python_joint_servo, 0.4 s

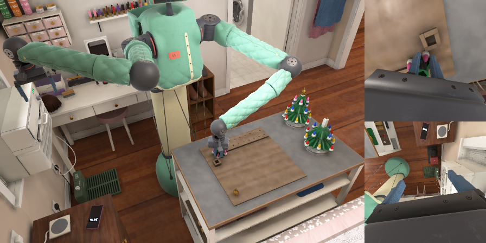R joints 103 10 68 118 69 101 47, 291 -752 1393, 0 0 -100, 0 -100 0, 110. L joints 79 24 -114 111 69 -68 52, 584 -30 843, 0 0 -100, -66 -75 1, 24. Torso joints 816. Base. Camera 1425 -605 1977, -70 31 -65, 47 88 -9
right.servo_j([1.802, 0.168, 1.183, 2.067, 1.205, 1.762, 0.827])
right.gripper.move(0.110)
left.servo_j([1.378, 0.423, -1.981, 1.942, 1.199, -1.187, 0.904])
left.gripper.move(0.024)
torso.move(0.816)
base.move(0.000, 0.000, 0.000)

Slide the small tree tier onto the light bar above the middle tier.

right.servo_j([1.801, 0.167, 1.184, 2.067, 1.206, 1.762, 0.828])
left.servo_j([1.394, 0.436, -1.959, 1.971, 1.216, -1.215, 0.957])
